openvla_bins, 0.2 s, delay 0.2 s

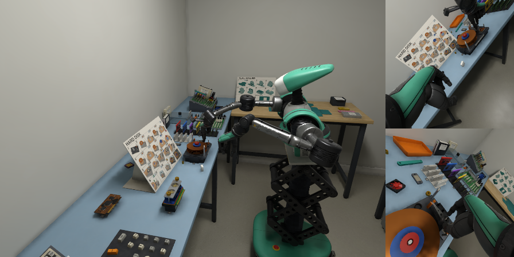R 73 65 1641, 0 92 40, -15 -39 91, 11, tips 15 28 124, 15 64 125, 7 43 66, -10 41 59, -22 40 54. L 174 123 1231, 4 93 37, 82 18 -55, 17, tips 15 -24 125, 15 -68 126, 6 -44 74, -10 -40 66, -21 -39 59. Base. Camera 762, -2 -93 -37

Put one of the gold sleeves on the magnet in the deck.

151 110 144 126 102 116 35 128 128 128 128 129 128 128 128 129 128 126 130 128 128 129 103 130 156 127 113 123 29 128 128 128 128 128 128 128 128 129 128 128 129 128 128 129 128 128 128
